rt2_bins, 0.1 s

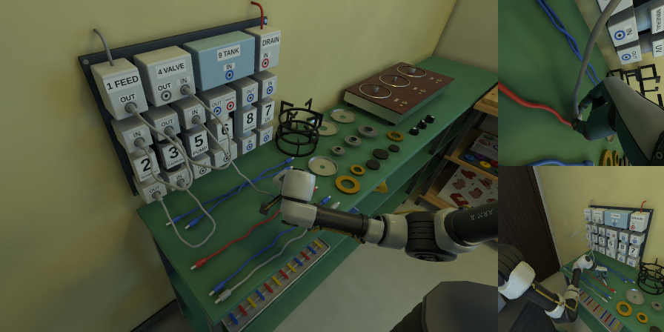R 377 -482 824, -33 -28 -90, 65 -76 0, 3, tips 15 34 124, 16 59 125, 7 44 66, -10 40 58, -21 40 53. Base. Camera 388 119 1481, 15 -73 -67, -98 -21 1

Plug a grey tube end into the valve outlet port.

0 129 128 138 128 128 128 255 128 128 128 128 128 128 128 128 127 128 128 128 128 128 127 128 128 128
